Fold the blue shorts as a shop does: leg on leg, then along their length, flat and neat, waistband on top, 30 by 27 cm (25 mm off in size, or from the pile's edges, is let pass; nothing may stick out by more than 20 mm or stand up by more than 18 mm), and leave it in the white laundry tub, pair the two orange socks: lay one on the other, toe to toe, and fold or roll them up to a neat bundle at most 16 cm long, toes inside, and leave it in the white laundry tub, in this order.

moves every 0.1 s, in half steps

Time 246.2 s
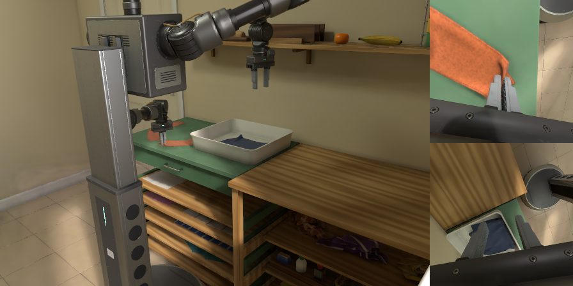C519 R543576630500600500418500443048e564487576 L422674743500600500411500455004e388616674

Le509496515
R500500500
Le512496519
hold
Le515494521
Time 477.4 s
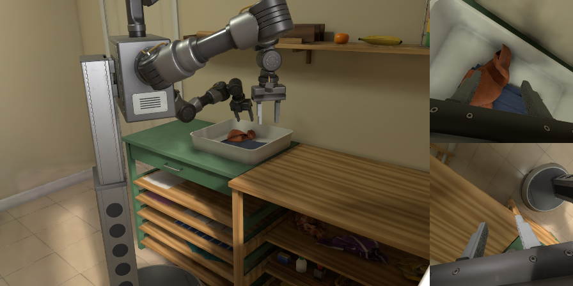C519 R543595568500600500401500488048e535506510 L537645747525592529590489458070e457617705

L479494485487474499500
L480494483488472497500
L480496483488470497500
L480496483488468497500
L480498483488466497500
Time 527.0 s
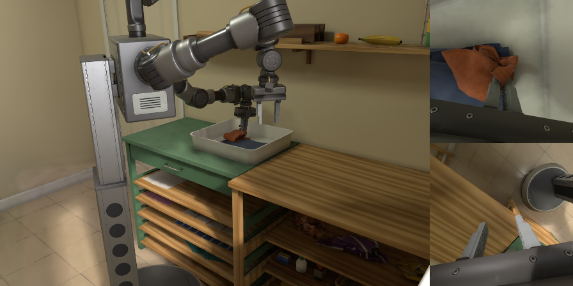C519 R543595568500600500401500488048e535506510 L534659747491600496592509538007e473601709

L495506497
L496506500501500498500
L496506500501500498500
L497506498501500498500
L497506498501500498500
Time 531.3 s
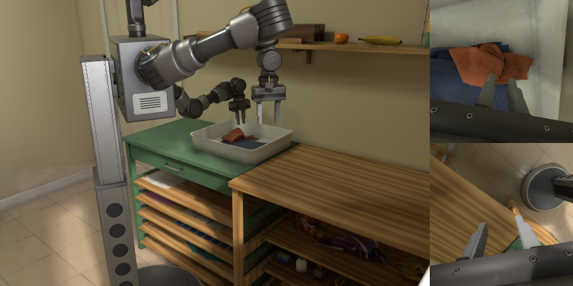C519 R543595568500600500401500488048e535506510 L531649745507600503592492538022e466613701

L500490500
L498492499
L500492500501500498500
hold
hold
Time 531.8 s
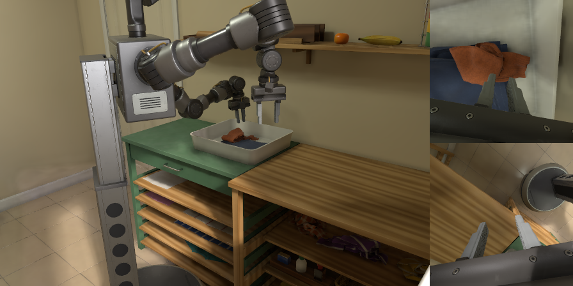C519 R543595568500600500401500488048e535506510 L531646745510599504592490538022e466613700

hold
L498502499500502500536
L499504497500504500500
L499508497500506500500
L499510497500508500500
L499512497500508500500
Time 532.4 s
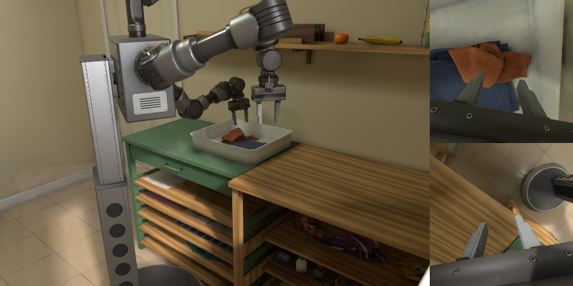C519 R543595568500600500401500488048e535506510 L531648745510599503593490534058e465613699

L498512496500508500500
L498512496500508500500
L498510496500508500500
L499510497500508500500
L499512497500508500500
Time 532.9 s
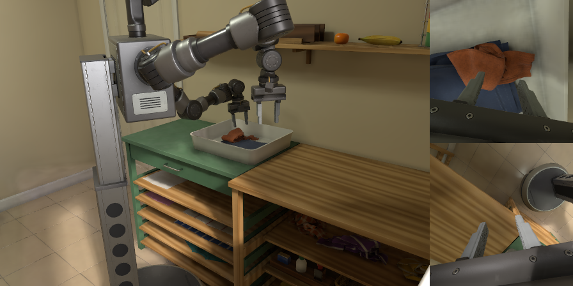C519 R543595568500600500401500488048e535506510 L531651744510599503596490528058e465614699

L499512497500510500500
L499510497500510500500
L499510497500508500500
L499510497
L498510499
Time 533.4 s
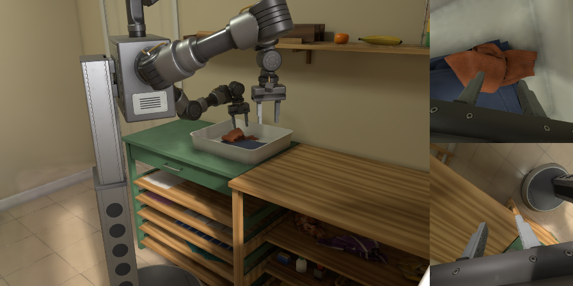C519 R543595568500600500401500488048e535506510 L531654743510599502597490522058e464615699

L498508499
L500510500
L500510500
L500512500
L500512500
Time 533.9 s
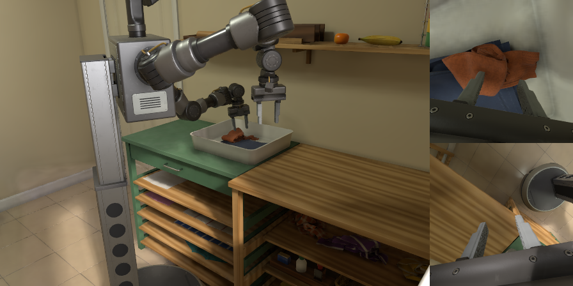C519 R543595568500600500401500488048e535506510 L530656743510599502597490522058e463615699

L500512500
L500512500
L500512500
L500512500
L500512500
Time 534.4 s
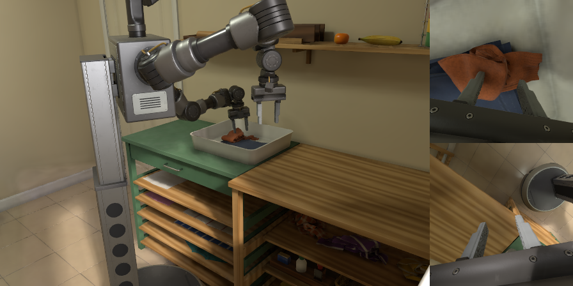C519 R543595568500600500401500488048e535506510 L531659743510599502597490522058e463616699

L500512500
L499512502
L497512501
L498512499
L500512500
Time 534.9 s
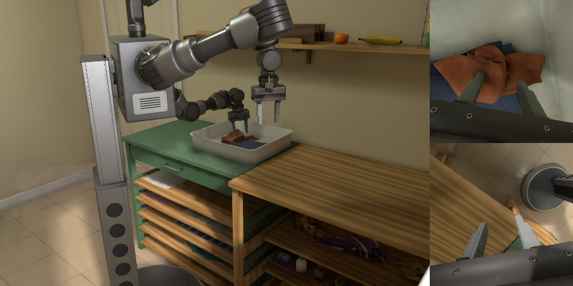C519 R542595568500600500401500488048e535506510 L530662743510599502597490522058e462616700

L500512500
L500512500
L500512500
L500512500
L500510500
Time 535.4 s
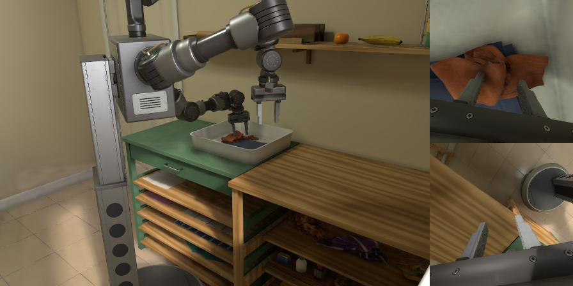C519 R542595568500600500401500488048e535506510 L530665743510599502597490522058e461616700

hold
hold
hold
hold
hold
hold
hold
L500502500
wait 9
L498502499500500500497
L496502500501500503492
L494504499500500504500
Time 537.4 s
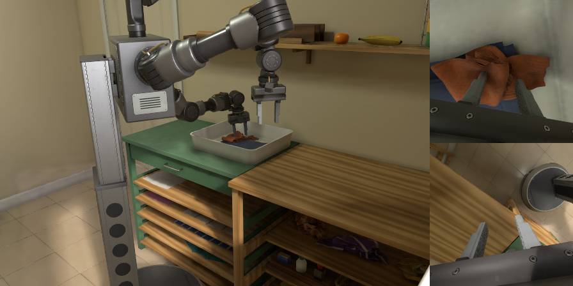C519 R542595568500600500401500488048e535506510 L530666743509600502597490522050e461616700

L496504500500500504496
L497502498499500506500
L496502500499500506495
L496502500
L494502499498500503496
